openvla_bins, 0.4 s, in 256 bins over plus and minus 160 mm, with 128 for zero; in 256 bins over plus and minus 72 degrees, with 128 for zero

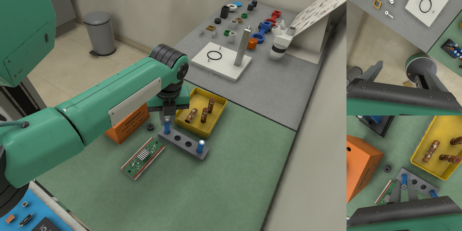R -18 15 635, -3 62 78, 99 -9 11, 17. L -37 -542 793, -3 63 78, -19 76 -62, 110. Camera 582, 3 -63 -78

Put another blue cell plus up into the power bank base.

126 76 116 128 128 128 20 128 128 128 128 128 128 255
